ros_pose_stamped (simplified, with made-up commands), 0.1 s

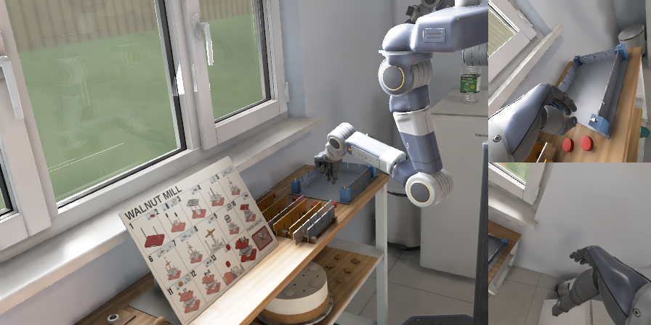R 459 -374 422, 0 0 -100, 100 0 0, 96, tips 15 -12 123, 21 106 124, 4 106 125, -13 107 122, -28 104 102. L 412 120 86, 12 -8 -99, -88 46 -14, 8, tips 15 -35 124, 24 -58 126, 6 -58 125, -10 -40 66, -22 -39 60. Base. Camera -590 1290 706, 74 -59 -33, -65 -75 -10
right_pose: {position: {x: 0.4594, y: -0.3742, z: 0.4219}, orientation: {x: -0.707, y: -0.707, z: -0.001, w: 0.002}}
right_gripper: {position: 0.0960}
right_thumb: {thumb_x: 0.0149, thumb_y: -0.0120, thumb_z: 0.1231}
right_index: {index_x: 0.0211, index_y: 0.1056, index_z: 0.1242}
right_middle: {middle_x: 0.0039, middle_y: 0.1063, middle_z: 0.1253}
right_ring: {ring_x: -0.0126, ring_y: 0.1067, ring_z: 0.1216}
right_little: {little_x: -0.0281, little_y: 0.1044, little_z: 0.1022}
left_pose: {position: {x: 0.4121, y: 0.1201, z: 0.0856}, orientation: {x: -0.516, y: 0.854, z: -0.065, w: 0.031}}
left_gripper: {position: 0.0076}
left_thumb: {thumb_x: 0.0146, thumb_y: -0.0355, thumb_z: 0.1240}
left_index: {index_x: 0.0240, index_y: -0.0583, index_z: 0.1259}
left_middle: {middle_x: 0.0063, middle_y: -0.0578, middle_z: 0.1253}
left_ring: {ring_x: -0.0102, ring_y: -0.0401, ring_z: 0.0659}
left_little: {little_x: -0.0216, little_y: -0.0388, little_z: 0.0597}
base: {forward: 0.0000, left: 0.0000, turn_left: 0.000}

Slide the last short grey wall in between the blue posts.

right_pose: {position: {x: 0.4595, y: -0.3743, z: 0.4219}, orientation: {x: -0.707, y: -0.707, z: -0.001, w: 0.001}}
left_pose: {position: {x: 0.3863, y: 0.1651, z: 0.0853}, orientation: {x: -0.581, y: 0.811, z: -0.061, w: 0.035}}
left_gripper: {position: 0.0077}
left_thumb: {thumb_x: 0.0141, thumb_y: -0.0361, thumb_z: 0.1240}
left_middle: {middle_x: 0.0063, middle_y: -0.0572, middle_z: 0.1253}
left_ring: {ring_x: -0.0102, ring_y: -0.0401, ring_z: 0.0658}
left_little: {little_x: -0.0213, little_y: -0.0387, little_z: 0.0597}
base: {forward: 0.0000, left: 0.0001, turn_left: 0.000}
